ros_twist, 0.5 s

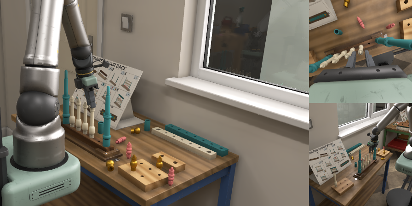R 385 228 187, 20 -5 -98, -26 -97 0, 27. Base. Camera -441 -921 657, 68 66 -31, 71 -70 7

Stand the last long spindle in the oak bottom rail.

twist: {linear: {x: 0.057, y: 0.121, z: 0.095}, angular: {x: 0.00, y: -0.01, z: 0.37}}
gripper: {position: 0.030}
cmd_vel: {linear: {x: 0.000, y: 0.000}, angular: {z: 0.000}}
